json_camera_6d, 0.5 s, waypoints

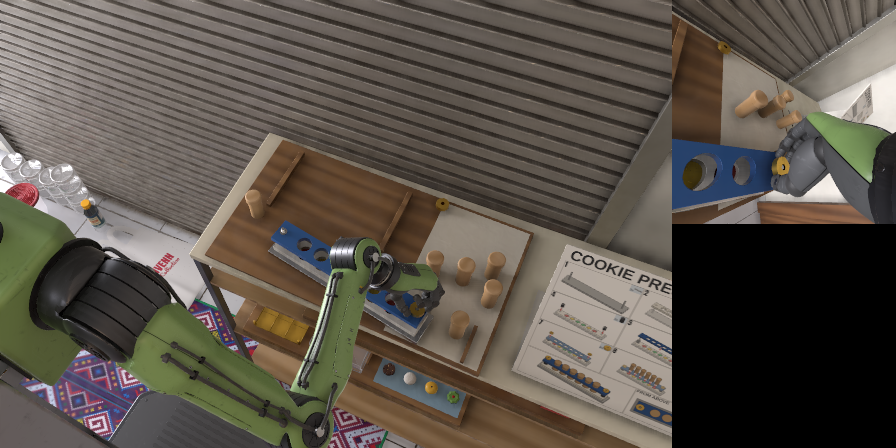R 157 159 1202, 16 75 64, 93 -33 16, 24, tips 15 25 124, 24 64 126, 6 65 125, -10 40 66. Base. Camera 1210, -4 -52 -85
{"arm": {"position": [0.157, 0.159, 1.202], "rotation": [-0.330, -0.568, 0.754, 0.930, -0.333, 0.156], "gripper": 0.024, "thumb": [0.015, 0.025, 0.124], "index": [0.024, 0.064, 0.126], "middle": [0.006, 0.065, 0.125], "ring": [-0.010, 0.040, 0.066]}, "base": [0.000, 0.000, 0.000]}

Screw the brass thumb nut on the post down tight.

{"arm": {"position": [0.156, 0.160, 1.202], "rotation": [-0.198, -0.646, 0.737, 0.975, -0.205, 0.082], "gripper": 0.006, "thumb": [0.016, 0.042, 0.120], "index": [0.023, 0.055, 0.123], "middle": [0.006, 0.054, 0.122], "ring": [-0.010, 0.040, 0.060]}, "base": [0.000, 0.000, 0.000]}
